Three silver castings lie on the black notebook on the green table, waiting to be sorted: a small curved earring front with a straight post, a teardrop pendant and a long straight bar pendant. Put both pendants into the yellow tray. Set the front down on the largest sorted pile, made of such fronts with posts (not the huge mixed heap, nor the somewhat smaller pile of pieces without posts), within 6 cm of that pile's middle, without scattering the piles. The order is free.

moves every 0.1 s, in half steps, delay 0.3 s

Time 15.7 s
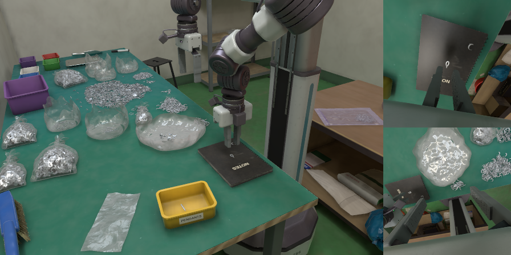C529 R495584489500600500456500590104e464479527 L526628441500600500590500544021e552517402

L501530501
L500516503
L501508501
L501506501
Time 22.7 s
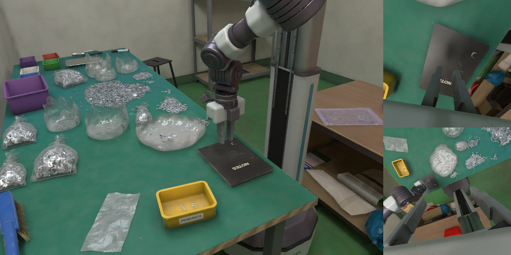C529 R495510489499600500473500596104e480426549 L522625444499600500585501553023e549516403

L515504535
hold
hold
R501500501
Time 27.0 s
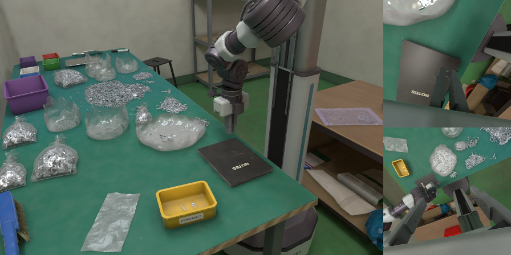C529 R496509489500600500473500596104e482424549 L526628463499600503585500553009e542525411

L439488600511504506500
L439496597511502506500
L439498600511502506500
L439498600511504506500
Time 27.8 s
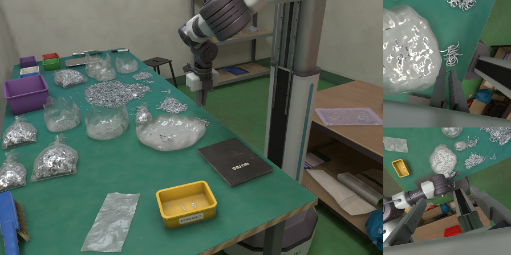C529 R495509490500600500473500596104e482424549 L502619501492598517587499549009e520527434

L439498597512502508500
L439504597511502509500e480508577
L445522592511502509500e485514580
L450544582509504508500
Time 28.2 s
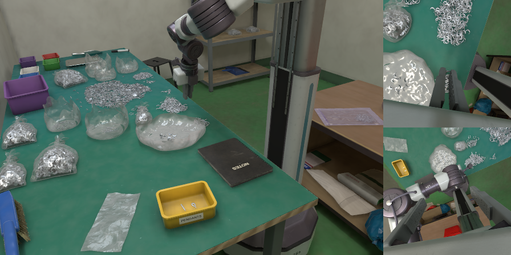C529 R495509490500600500473500596104e482424549 L489619521489596525589498546009e513528449

L465568560507502505500
L479580537
L493572517
L498550504
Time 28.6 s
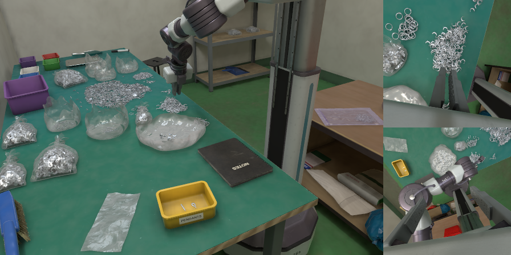C529 R495509490500600500473500596104e482424549 L477624540485593532590500544009e510532465

L501526499
L503510497
hold
hold
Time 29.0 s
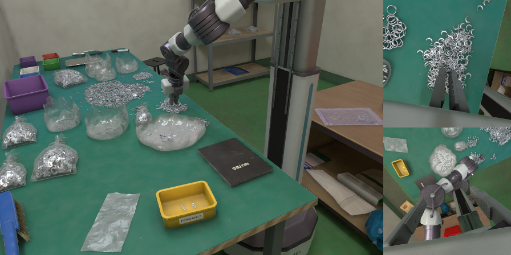C529 R495509490500600500473500596104e482424549 L473638546484593533590500544009e513539476

hold
hold
L504498496
hold
hold
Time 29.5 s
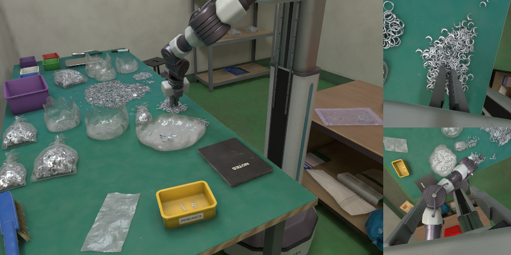C529 R495509490500600500473500596104e482424549 L473639545484593533590500544009e514540477

hold
L503500500501500501510
L503500500501500501509
hold
hold
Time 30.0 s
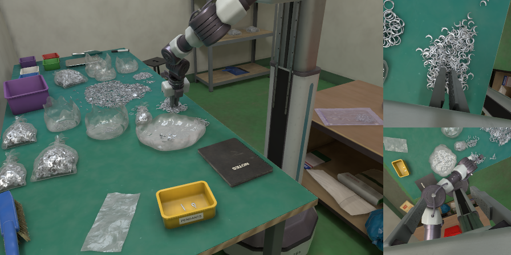C529 R495509490500600500473500596104e482424549 L474639545484593533590500544009e514540477

L501494499
L504472496
L506448489500500500540
L510424484500500500540e477460453
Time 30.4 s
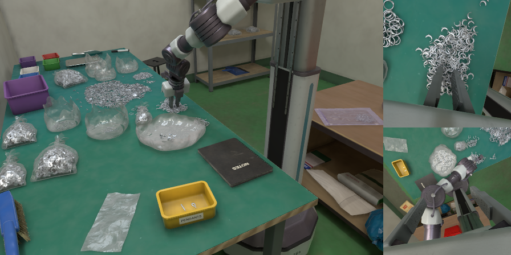C529 R495509490500600500473500596104e482424549 L474639545483593534590500544019e514540476

L513412475500500500540
L516406473500500500540
L517410471500500500540
L514422477499502499540
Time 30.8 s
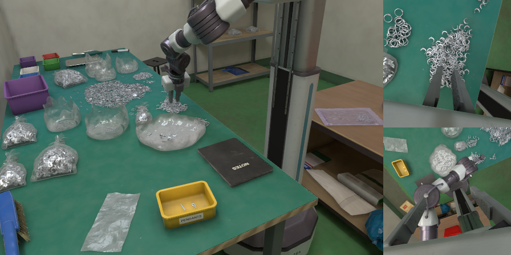C529 R495509490500600500473500596104e482424549 L475630543483593534590500544024e512536470

L513442481499502499540
L506468489499500499540
L504488496500500500536
hold
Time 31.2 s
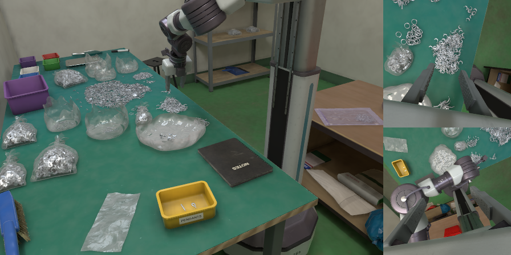C529 R495509490500600500473500596104e482424549 L477612538483593534590501544060e509527459

hold
hold
hold
hold
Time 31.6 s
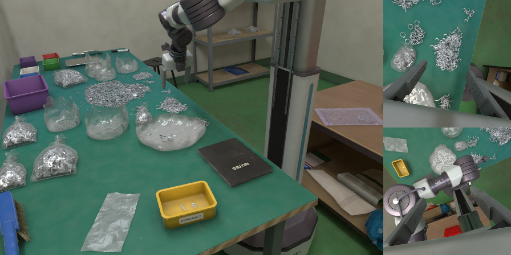C529 R495509490500600500473500596104e482424549 L478608536483593533590501544096e508525457

L501498501
hold
hold
hold
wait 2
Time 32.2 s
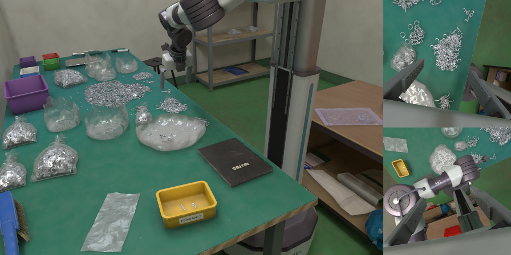C529 R495509490500600500473500596104e482424549 L478609536483593533590500544104e508525457

hold
hold
hold
hold
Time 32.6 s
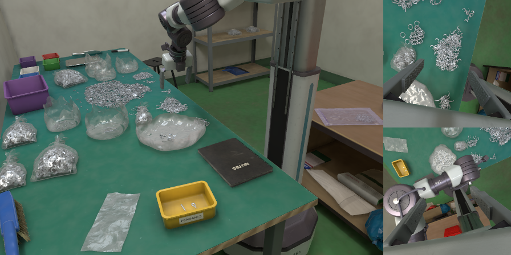C529 R495509490500600500473500596104e482424549 L478608536483593533590500544104e508525457

hold
hold
hold
hold
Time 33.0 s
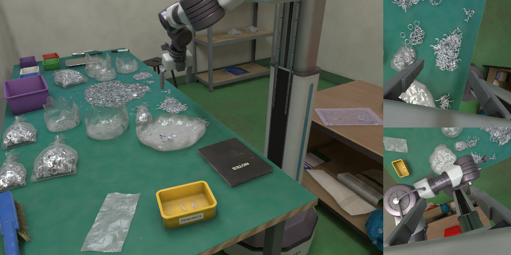C529 R495509490500600500473500596104e482424549 L478608536483593533590500544104e508525457

hold
hold
hold
hold
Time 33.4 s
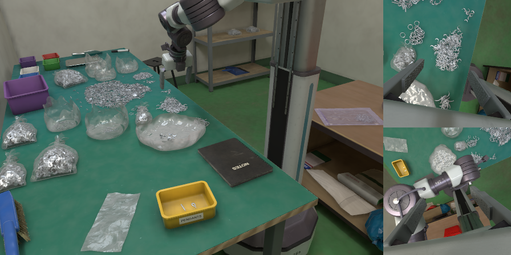C529 R495509490500600500473500596104e482424549 L478608536483593533590500544104e508525457

done
